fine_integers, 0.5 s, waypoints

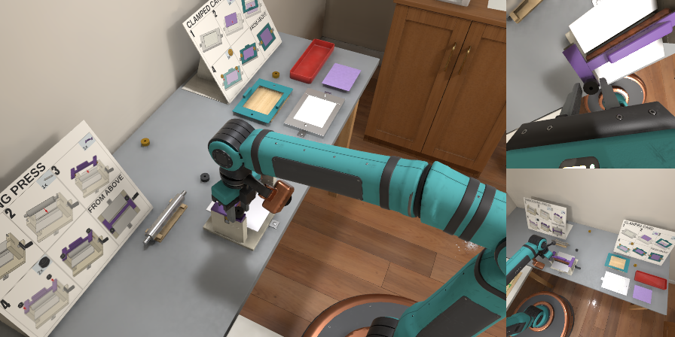R 504 -29 928, 0 0 -100, -29 -96 0, 34. Camera 176 519 1795, 31 -59 -75, -89 -46 -1
50408,-2879,92773,31069,-4643,-27,3426

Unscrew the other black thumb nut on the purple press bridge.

50360,-2860,92779,29465,-10751,22,3426
